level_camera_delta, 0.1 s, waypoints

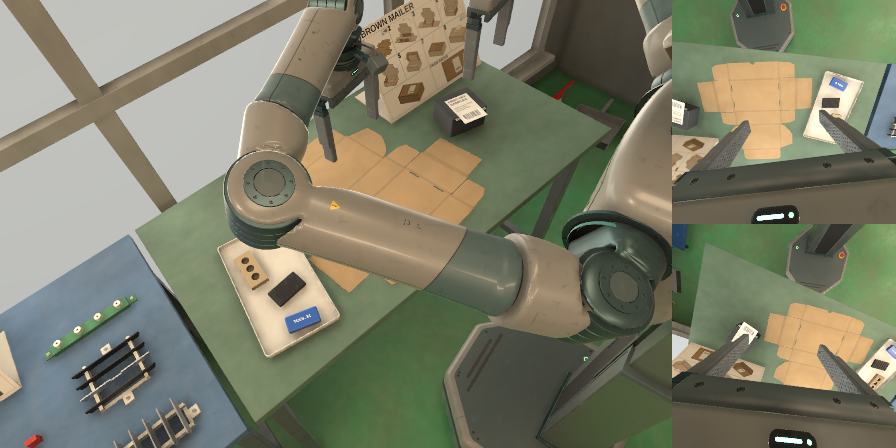R 249 628 870, 0 100 0, -62 0 -79, 128. L -47 619 659, 0 100 0, -62 0 -79, 128. Base. Camera 1869, -10 81 58, 99 13 0

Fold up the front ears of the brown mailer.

R499501501500500500500 L499501501 B460569405
